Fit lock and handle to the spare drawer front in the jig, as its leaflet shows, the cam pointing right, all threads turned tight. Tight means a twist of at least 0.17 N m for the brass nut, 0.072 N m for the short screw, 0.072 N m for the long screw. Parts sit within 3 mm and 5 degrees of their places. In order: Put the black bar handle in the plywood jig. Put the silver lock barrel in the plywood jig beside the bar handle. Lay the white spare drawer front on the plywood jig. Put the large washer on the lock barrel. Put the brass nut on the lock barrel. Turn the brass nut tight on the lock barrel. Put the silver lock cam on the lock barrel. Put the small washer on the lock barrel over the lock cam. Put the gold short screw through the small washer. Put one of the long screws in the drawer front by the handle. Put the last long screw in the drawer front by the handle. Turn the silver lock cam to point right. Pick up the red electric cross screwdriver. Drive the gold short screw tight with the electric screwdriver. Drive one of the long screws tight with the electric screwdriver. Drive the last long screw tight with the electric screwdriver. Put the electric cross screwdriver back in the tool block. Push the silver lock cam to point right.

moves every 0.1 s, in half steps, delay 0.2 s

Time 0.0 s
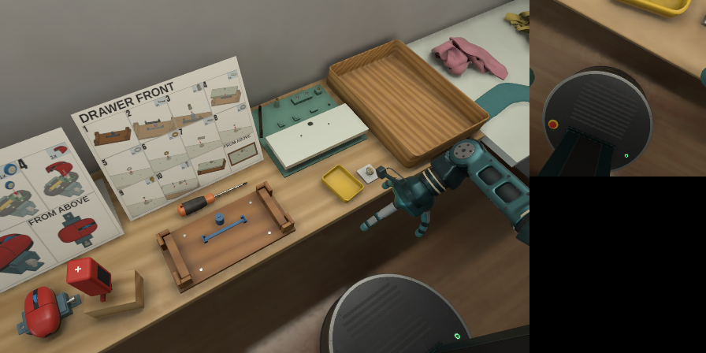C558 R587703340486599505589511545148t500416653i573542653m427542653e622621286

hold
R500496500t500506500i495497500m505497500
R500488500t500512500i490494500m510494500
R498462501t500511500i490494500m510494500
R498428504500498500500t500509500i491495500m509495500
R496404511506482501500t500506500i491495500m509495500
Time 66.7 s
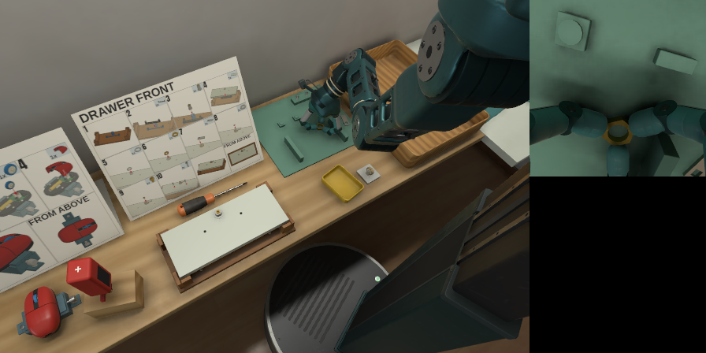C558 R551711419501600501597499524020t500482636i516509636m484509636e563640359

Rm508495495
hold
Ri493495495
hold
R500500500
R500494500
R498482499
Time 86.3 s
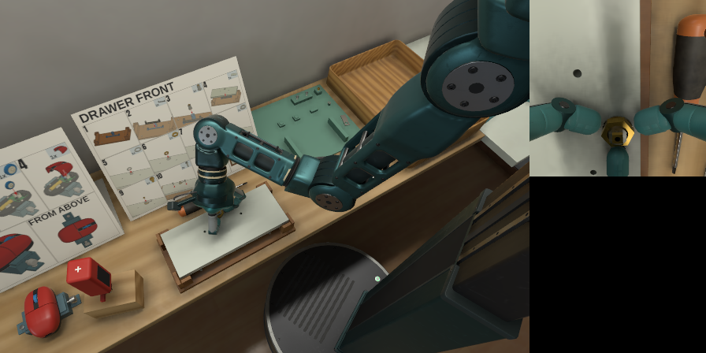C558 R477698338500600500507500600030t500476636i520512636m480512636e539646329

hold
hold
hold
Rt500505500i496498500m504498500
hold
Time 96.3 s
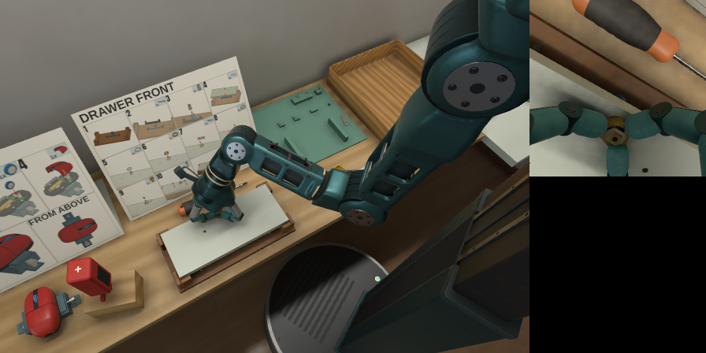C558 R478698339500600500586500551018t500481636i513508636m485509637e553649323

Rt500497500i502501499m498501499
Rt500495500i505503500m496502500
Ri505503500
Rt500499500
hold
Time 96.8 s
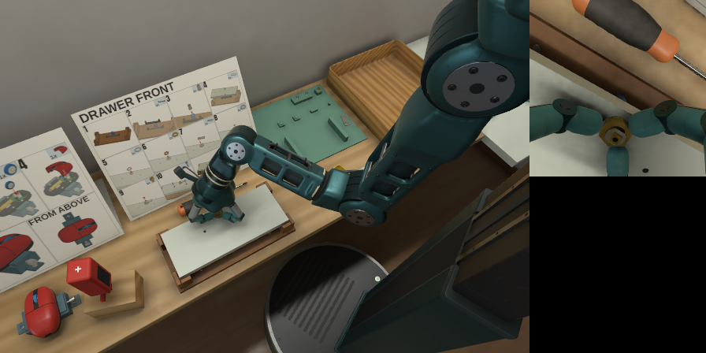C558 R478698339500600500586500551027t500476636i518510636m481511636e553649323

hold
hold
R478498485
R465496474
R508496482502494501500
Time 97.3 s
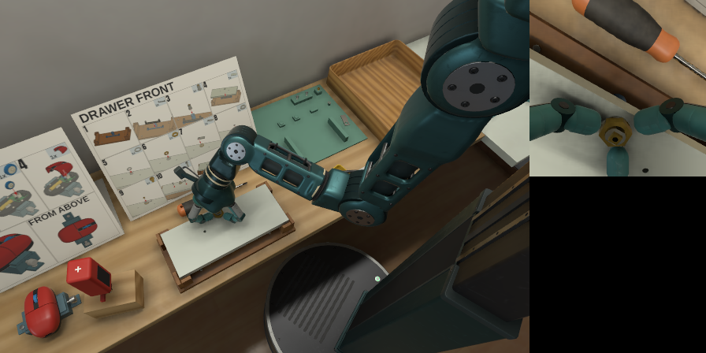C558 R478698339500600500586500551030t500476636i520512636m480512637e553649323

R558498502500486502500
R539502534500482498500
R488502552498482500500
R455500511500482500500
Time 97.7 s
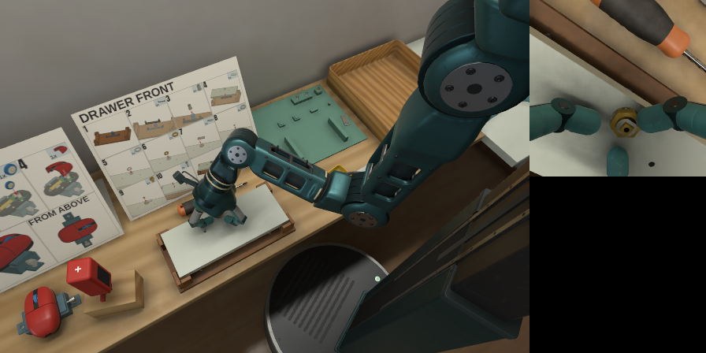C558 R480698337500600500582500557032t500476636i522513637m479512637e555649322

R464504455500482498500
R513500452500482500500
R554498495500482502500
R528500536500482500500
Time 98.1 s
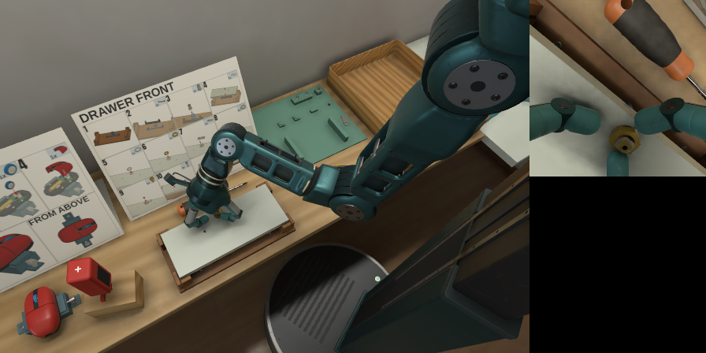C558 R474698336500600500574500567033t500476636i521512636m477513637e548648325

R475500547498482500500
R451498504500482500500t500501500
R474502451500482498500
R523502459500482500500m502499499
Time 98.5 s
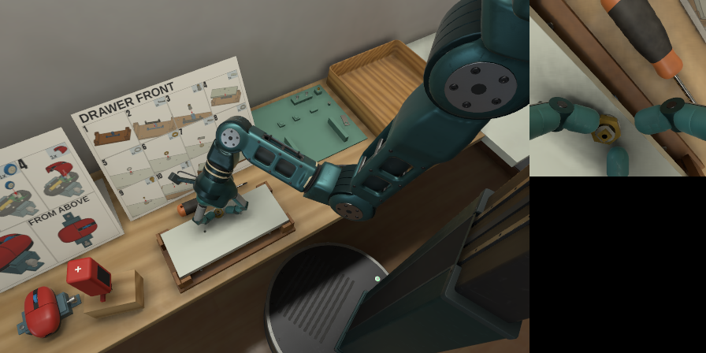C558 R476697342499600500564501577032t500476636i521512636m479512637e548648326

R555500507502482501500m504498498
R520498540500482500500
R463500540498482500500
R451500494500482500500
